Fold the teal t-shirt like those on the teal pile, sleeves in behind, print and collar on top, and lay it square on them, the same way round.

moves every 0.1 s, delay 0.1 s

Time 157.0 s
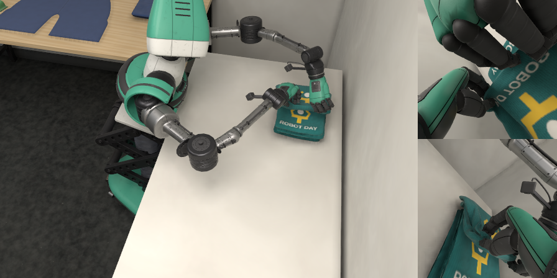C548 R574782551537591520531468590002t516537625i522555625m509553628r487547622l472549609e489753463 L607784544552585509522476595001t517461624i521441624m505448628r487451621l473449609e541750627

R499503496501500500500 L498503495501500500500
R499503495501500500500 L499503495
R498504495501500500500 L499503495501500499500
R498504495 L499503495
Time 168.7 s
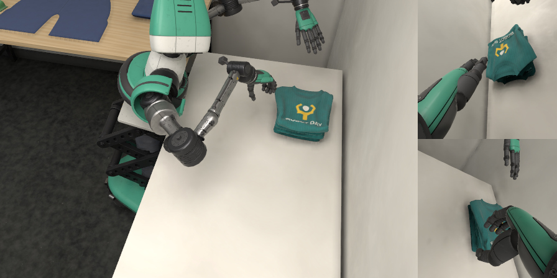C548 R544764549514599499572491569046t515516624i521578625m504577625r487578622l473580609e481740460 L595759622517598498477506597029t555396575i527357597m504347602r482355598l460377585e518749681

hold
hold
hold
hold
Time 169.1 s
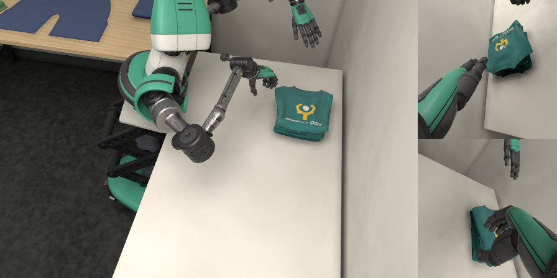C548 R545764551514599499570491571046t515516624i521578625m504577625r487578622l473580609e484740461 L594759625517598498475506597029t555396575i527357597m504347602r482355598l460377585e516749683

hold
R510501511499505500500t500505500i500496500m500496500r500495500l500496500 L500504501499501500500
R521503520498510500500m500495500 L501509501499502501500
R526504526497513501500t500501500i500499500m500499500l500496500 L502514503498503501500
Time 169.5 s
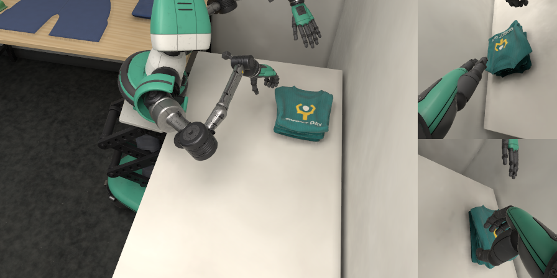C548 R548765554514599498573491567042t515519624i521575625m504575625r487576622l473578609e486739463 L594760625517598498476507597029t555396575i527357597m504347602r482355598l460377585e516750683

R527504526497514501500t500507499i500497500m500499500 L502516503497503501500
R527504525497514500500t500501500i500498500m500499500 L502518503497503501500
R527505524497514499500t500504500l500499500e525484536 L501519502497504502500
R527505523496515499500t500509498i500495499m500496499 L501520502497505502500
